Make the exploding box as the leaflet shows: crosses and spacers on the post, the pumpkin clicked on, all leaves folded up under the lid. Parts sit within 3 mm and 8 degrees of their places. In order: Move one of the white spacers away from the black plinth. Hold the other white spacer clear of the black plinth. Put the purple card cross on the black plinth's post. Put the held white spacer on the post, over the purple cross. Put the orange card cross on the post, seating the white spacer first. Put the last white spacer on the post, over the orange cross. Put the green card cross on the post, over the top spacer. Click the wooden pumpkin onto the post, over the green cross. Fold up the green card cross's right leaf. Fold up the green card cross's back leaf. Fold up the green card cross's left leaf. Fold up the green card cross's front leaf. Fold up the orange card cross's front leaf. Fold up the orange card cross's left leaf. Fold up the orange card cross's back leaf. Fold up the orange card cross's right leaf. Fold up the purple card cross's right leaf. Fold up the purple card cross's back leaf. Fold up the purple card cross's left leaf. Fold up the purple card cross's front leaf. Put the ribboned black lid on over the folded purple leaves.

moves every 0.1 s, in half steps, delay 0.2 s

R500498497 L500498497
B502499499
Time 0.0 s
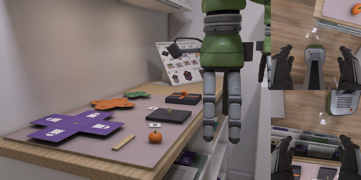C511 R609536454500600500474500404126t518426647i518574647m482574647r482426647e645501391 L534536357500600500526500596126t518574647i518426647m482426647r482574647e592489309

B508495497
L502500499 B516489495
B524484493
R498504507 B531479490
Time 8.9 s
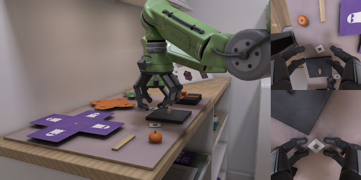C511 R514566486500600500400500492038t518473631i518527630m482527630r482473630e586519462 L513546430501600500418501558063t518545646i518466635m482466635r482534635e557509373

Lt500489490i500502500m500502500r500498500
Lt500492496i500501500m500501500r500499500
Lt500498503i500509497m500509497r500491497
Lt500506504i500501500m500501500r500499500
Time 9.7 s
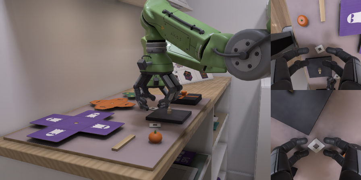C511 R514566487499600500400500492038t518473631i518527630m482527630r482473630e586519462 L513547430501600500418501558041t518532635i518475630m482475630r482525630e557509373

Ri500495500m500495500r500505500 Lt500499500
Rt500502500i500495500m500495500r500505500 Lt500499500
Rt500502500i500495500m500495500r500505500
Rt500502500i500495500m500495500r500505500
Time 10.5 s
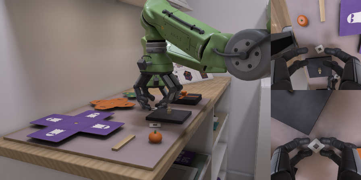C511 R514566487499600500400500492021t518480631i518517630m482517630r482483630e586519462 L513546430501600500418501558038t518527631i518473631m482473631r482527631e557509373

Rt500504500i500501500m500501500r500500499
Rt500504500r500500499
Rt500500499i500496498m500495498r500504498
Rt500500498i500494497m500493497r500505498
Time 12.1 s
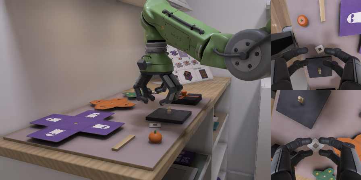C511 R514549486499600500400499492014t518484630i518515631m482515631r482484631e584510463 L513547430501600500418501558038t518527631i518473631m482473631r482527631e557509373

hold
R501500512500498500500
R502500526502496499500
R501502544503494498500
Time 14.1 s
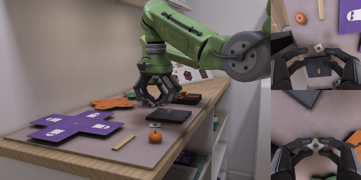C511 R514565500501600503401501485014t519484631i518515631m482515631r482484631e582517466 L513548433501600500418501558038t518527631i518473631m482473631r482527631e556510374

R500454497t500495500i500506500m500507500r500495500 L500502507501500502500
R500442497i500506500
R502436499
R502444499
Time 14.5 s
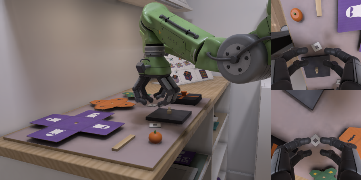C511 R514557500500600503401501485023t519480631i518519631m482519631r482480631e582514466 L512549435500600500418501558038t518527631i518473631m482473631r482527631e555511376

R502462499m500501499
R502480499m500500499
hold
Ri500500499
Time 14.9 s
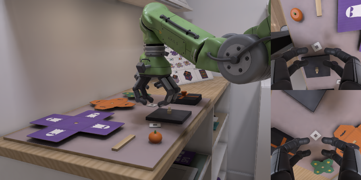C511 R514547500501600503401501485028t519478631i518522631m482522631r482479631e580508467 L512549435500600500418500558038t518527631i518473631m482473631r482527631e555511376

L502500499
Rt500498500i500502500m500502500r500497500 L502502499
Rt500492500i500508500m500508500r500491499 L502510499
Rt500488503i500513505m500513505r500486504 L500522500
Rt500486509i500513510m500513510r500486510 L501542502500498500500
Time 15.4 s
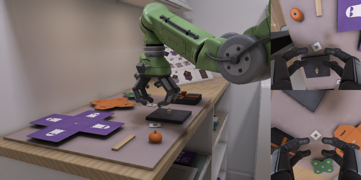C511 R514547500501600503401501485028t519478631i518522630m482522630r482478631e580507467 L512549436500600500418500558038t518527631i518473631m482473631r482527631e555511376

Rt500485515i500513514m500514514r500487514 L500554503500496500500
Rt500481512i500515510m500515510r500486510 L500554503
Rt500481506i500520506m500520506r500481506 L500546503501498502500
Rt500481501i500521502m500520502r500480502 L503536500
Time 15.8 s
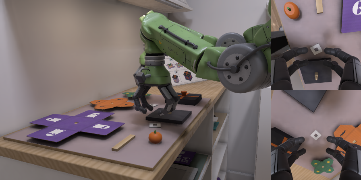C511 R514547500501600503401501485061t519461640i518538641m482538640r482461641e580507467 L512557436501600500418501557038t518527631i518473631m482473631r482527631e555516376

Rt500482500i500521501m500520501r500479501 L502524499
Rt500486500i500515500m500515500r500485500 L502512499
Rt500493500
hold
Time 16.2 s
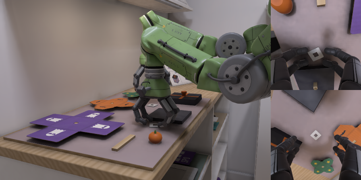C511 R514547500501600503401501485110t519436647i518563647m482562647r482438647e580507467 L512566437500600500417500556038t518527631i518473631m482473631r482527631e555521376

hold
hold
Lt500497500i500503500m500503500r500497500
Lt500495500i500505500m500505500r500495500
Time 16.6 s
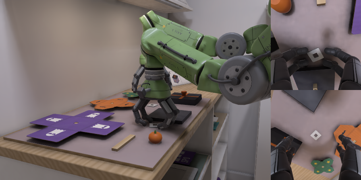C511 R514547500501600503401501485126t519429647i518571647m482571647r482429647e580507467 L512566437500600500417500556038t518527631i518473631m482473631r482527631e556521375

Li500505500m500505500r500495500
Lt500497500i500505500m500505500r500495500
Lt500498500i500505500m500505500r500495500
Lt500498500i500505500m500505500r500495500
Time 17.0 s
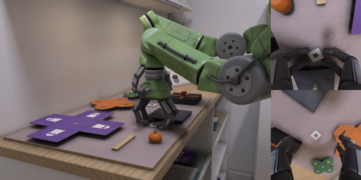C511 R514547500501600503401501485126t519429647i518571647m482571647r482429647e580507467 L512566437500600500417500556030t518523631i518477631m482477631r482523631e556521375

Lt500497500i500505500m500505500r500495500
Lt500496500i500505500m500505500r500495500
Lt500496500i500505500m500505500r500495500
Lt500496500i500505500m500505500r500495500
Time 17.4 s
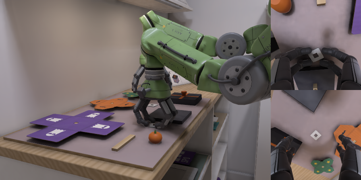C511 R514547500501600503401501485126t519429647i518571647m482571647r482429647e580507467 L512566437500600500417500556022t518520631i518483631m482483631r482517631e556521375

Lt500500499i500502499m500502499r500498499
Lt500498498i500505497m500505497r500495497
Lt500497497i500506496m500506496r500494496
L502492499t500497498
L502482499m500505497
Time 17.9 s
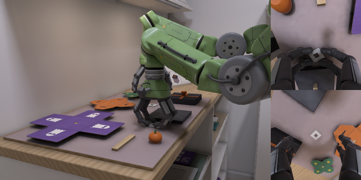C511 R514547500501600503401501485126t519429647i518571647m482571647r482429647e580507467 L512566437500600500417500556017t518518631i518485631m482485631r482515631e556521375

L500468497i500505497
L500458497
L502446499
L502440499
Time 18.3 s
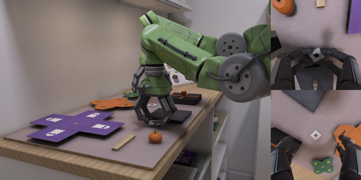C511 R514547500501600503401501485126t519429647i518571647m482571647r482429647e580507467 L512562437500600500417500556017t518518631i518485631m482486631r482515631e555519376

L502450499
L502466499
L502482499
Re498502501 Le502480499
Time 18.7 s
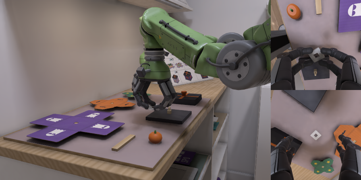C511 R514547500501600503401501485126t519429647i518571647m482571647r482429647e580507467 L512551437500600500417500556017t518518630i518485631m482486631r482515631e555513377

hold
hold
hold
R487498492500504500500 L492498489500504500500
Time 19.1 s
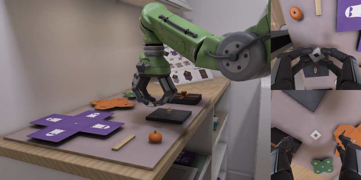C511 R514547500501600503401501485126t519429647i518571647m482571647r482429647e580507467 L512549436500600500417500556017t518518630i518485631m482486631r482515631e555509377

R470500483500508500500 L476498475500508500500
R446502471500512500500 L457498457500512500500
R424502462500518500500 L441496442500518500500
R404500452498524501500 L425496424500524500500
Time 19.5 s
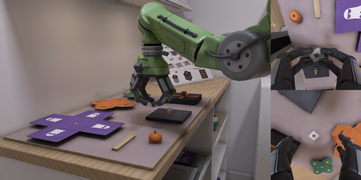C511 R511547498501600503401501487126t519429647i518571647m482571647r482429647e577507467 L510549434500600500419500558017t518518630i518485631m482486631r482515631e555509376

R392500444500528503500 L415496411500526500500
R389502433500532503500e413476488 L417496403498528501500e480494493
R395502421498534504500e420470480 L421494399498530501500e478498494
R405500411499534506500e458484487 L431494392498530501500e480498490
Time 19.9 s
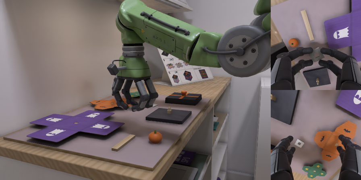C511 R492548489502600502400502504126t519429647i518571647m482571647r482429647e562506468 L494548420501600501429500570017t518518630i518485631m482486631r482515631e553506374

R417500403499534506500 L439494386498530501500
R432500406498532504500 L450494380498530501500
R444500419498528504500 L458492381498530501500
R465502444498520504500 L466494392498526501500
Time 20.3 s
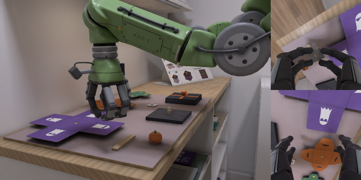C511 R471549471502600501404501528126t519429647i518571647m482571647r482429647e545500462 L479548397501600501446500584017t518518630i518485631m482486631r482515631e548505372

R479500466498512504500 L471494409497522502500
R492500483 L482496436497516502500
R497498492500502503500 L489496458498510501500
L496496481498506501500
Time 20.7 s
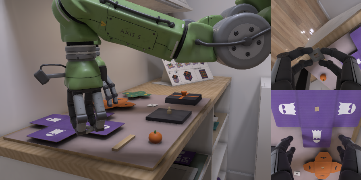C511 R462549458501600500410501543126t519429647i518571647m482571647r482429647e538497457 L470547374501600501463500593017t518518630i518485631m482486631r482515631e545502368

R502498499 L501498494
hold
hold
hold
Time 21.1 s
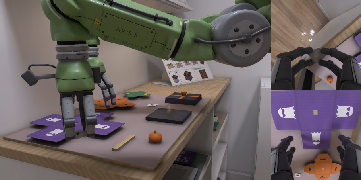C511 R461549457500600500410500544126t519429647i518571647m482571647r482429647e538496456 L469547368501600500468500595017t518518630i518485631m482486631r482515631e544501367

hold
hold
R505498504 L502496503
hold
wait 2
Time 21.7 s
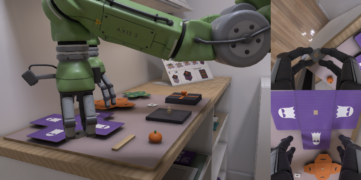C511 R461549457500600500410500544126t519429647i518571647m482571647r482429647e538497456 L469547369500600500468500595017t518518630i518485631m482486631r482515631e544501367

R504512502500502500500
R502528503
R504544505 Lt500498499r500493495
R502548506
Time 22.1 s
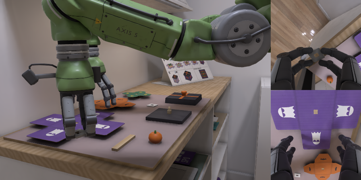C511 R461550457500600500410500544126t519429647i518571647m482571647r482429647e538497456 L469546369500600500468500595017t518518630i518485631m482486631r482515631e544501367

R504542505
R503528500
R503514500
R503504500
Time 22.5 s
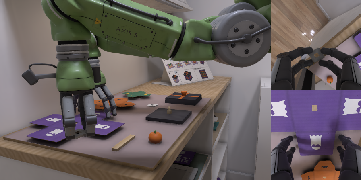C511 R461560458500600500410500545126t519429647i518571647m482571647r482429647e538500457 L469546369500600500468500595017t519518630i518485631m482486630r482515630e544501367

hold
hold
Rt500505500i500495500m500495500r500505500
hold
Rt500504500i500496500m500495500r500505500
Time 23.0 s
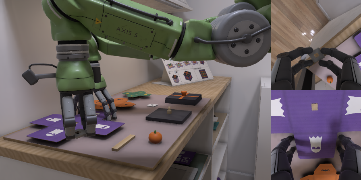C511 R461562458500600500410500544125t519429647i518571647m482571647r482429647e538501457 L469546369500600500468500595017t519518630i518485631m482486630r482515630e544501367

Rt500502500i500496500m500495500r500504500
Rt500502500i500496500m500495500r500505500
Rt500502500i500496500m500495500r500504500
Rt500503500i500496500m500495500r500504500
Rt500503500i500496500m500501500r500499500
Rt500499500i500499500m500499500r500502500
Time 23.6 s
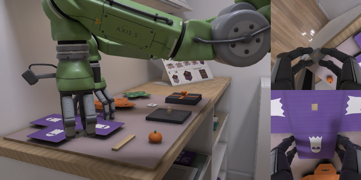C511 R461562458500600500410500544109t519436647i518562647m482562647r482438647e539501457 L469546369500600500468500595017t519518630i518485631m482486630r482515630e544501367

Rt500502501i500495501m500493501r500507501
R503492500
R503482500
R504466502m500495501
R504450502
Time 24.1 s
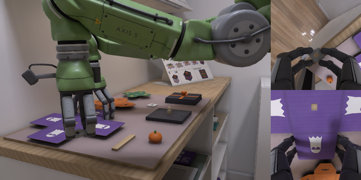C511 R461561458500600500410500545107t519437647i518561647m482560646r482438646e538501457 L469546369500600500468500595017t519518630i518485631m482486630r482515630e544501367

R503442500
R503450500t500503500
R503466500
R503484500
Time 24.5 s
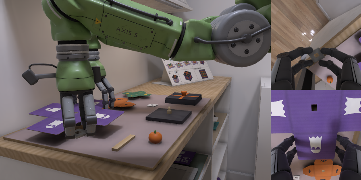C511 R461551458500600500410500544108t519437647i518561647m482560646r482438646e538498457 L469546369500600500468500595017t519518630i518485631m482486630r482515630e544501367

hold
hold
R516500505e498496501 Le493524500
R534500509498502501500
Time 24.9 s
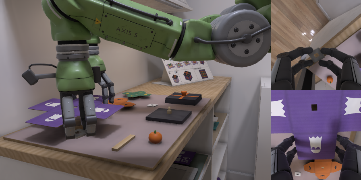C511 R461548458500600500410500544107t519437647i518561647m482560646r482438646e538497457 L469546369500600500468500595017t519518630i518485631m482486630r482515630e544501367

R558502517 Lr500493497
R578504521497500500500
R599506528496500501500
R614508532496500501500e592556513 Le497498500
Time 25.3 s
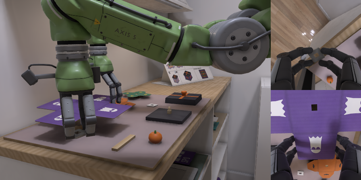C511 R469548460499600499411499545107t519437647i518561647m482560646r482438646e544500457 L468546369500600500468500595017t519518630i518485631m482486630r482515630e543504367

R621510534496500498500
R622510533496500498500
R624510534496500498500
R622510536496500498500
